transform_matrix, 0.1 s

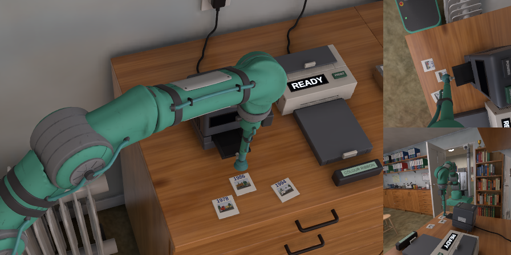R 728 184 55, 0 0 -100, 9 100 0, 40. Camera 351 -416 1171, 22 53 -82, 95 -32 5
matrix: -0.996 0.088 -0.001 0.728 0.088 0.996 -0.003 0.184 0.001 -0.003 -1.000 0.055; gripper: 0.040

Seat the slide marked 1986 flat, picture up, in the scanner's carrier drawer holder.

matrix: -0.996 0.087 0.000 0.728 0.087 0.996 -0.003 0.180 0.000 -0.003 -1.000 0.044
